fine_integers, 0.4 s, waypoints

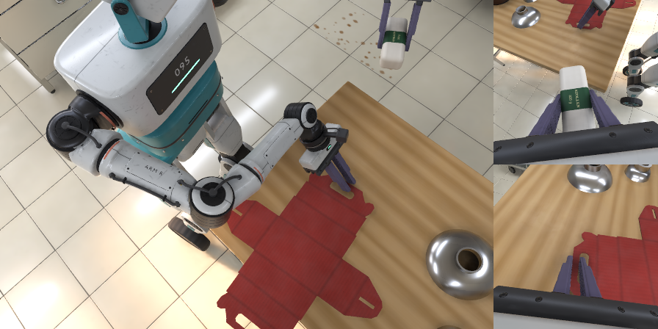R 530 87 18, 58 -3 -81, -5 -100 0, 15. L 452 463 127, 21 -54 -81, -93 -36 0, 58. Base. Camera 633 -328 1063, -32 28 -91, 82 56 -12
52956,8668,1761,29773,-826,9508,1507,45153,46315,12679,22289,-15296,7116,5793,0,0,0

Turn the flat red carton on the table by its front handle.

43926,12892,1734,30431,4244,9731,1111,45113,45531,12687,22128,-15473,7065,5400,-4,3,-1
